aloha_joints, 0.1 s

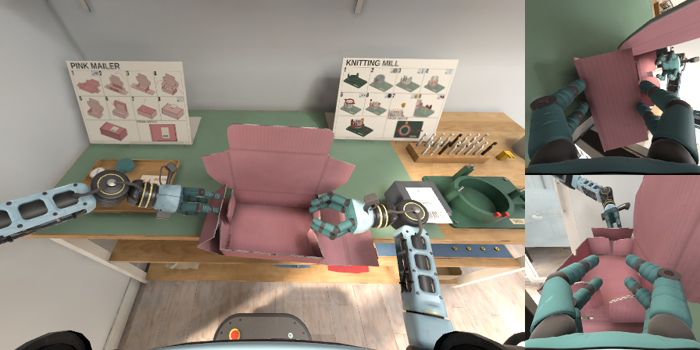R joints -7 12 14 103 -81 98 -172, 376 -138 897, 6 99 -9, 100 -6 1, 34, tips 18 -25 131, 19 25 131, -19 25 132, -19 -23 131. L joints 65 78 -91 118 -52 35 -97, 410 150 891, 17 -80 -58, -30 -60 74, 71, tips 18 43 131, 19 -43 131, -19 -44 131, -19 45 131. Torso joints 677. Base. Head 0 51. Camera 127 2 1372, 63 0 -78, 0 -100 0
[1.133, 1.359, -1.582, 2.057, -0.907, 0.608, -1.687, 0.63, 0.018, 0.043, 0.131, 0.019, -0.043, 0.131, -0.019, -0.044, 0.131, -0.019, 0.045, 0.131, -0.120, 0.201, 0.238, 1.804, -1.414, 1.709, -3.009, 0.31, 0.018, -0.025, 0.131, 0.019, 0.025, 0.131, -0.019, 0.025, 0.132, -0.019, -0.023, 0.131, 0.677, 0.000, 0.000, 0.000, 0.001, 0.889]

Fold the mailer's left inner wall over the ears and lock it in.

[1.092, 1.379, -1.545, 1.984, -0.745, 0.708, -1.868, 0.57, 0.018, 0.038, 0.131, 0.019, -0.036, 0.131, -0.019, -0.037, 0.131, -0.019, 0.037, 0.131, -0.117, 0.202, 0.235, 1.788, -1.415, 1.714, -3.010, 0.31, 0.018, -0.025, 0.131, 0.019, 0.026, 0.131, -0.019, 0.030, 0.132, -0.019, -0.033, 0.132, 0.676, 0.000, 0.000, 0.000, 0.002, 0.889]
